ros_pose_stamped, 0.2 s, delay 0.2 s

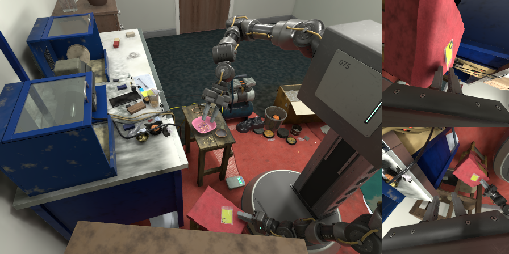R 429 -313 782, 48 37 -80, -88 20 -44, 31. L 370 -5 407, 58 -73 -38, 23 -30 93, 14. Camera 744 327 1456, -24 -66 -72, -94 34 0
right_pose: {position: {x: 0.4295, y: -0.3133, z: 0.7825}, orientation: {x: -0.633, y: 0.705, z: -0.024, w: 0.318}}
right_gripper: {position: 0.0305}
left_pose: {position: {x: 0.3698, y: -0.0046, z: 0.4067}, orientation: {x: 0.784, y: 0.272, z: 0.184, w: 0.527}}
left_gripper: {position: 0.0136}

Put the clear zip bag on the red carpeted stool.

right_pose: {position: {x: 0.4294, y: -0.3131, z: 0.7826}, orientation: {x: -0.633, y: 0.706, z: -0.025, w: 0.318}}
left_pose: {position: {x: 0.3403, y: 0.0342, z: 0.4207}, orientation: {x: 0.781, y: 0.273, z: 0.184, w: 0.530}}
left_gripper: {position: 0.0236}
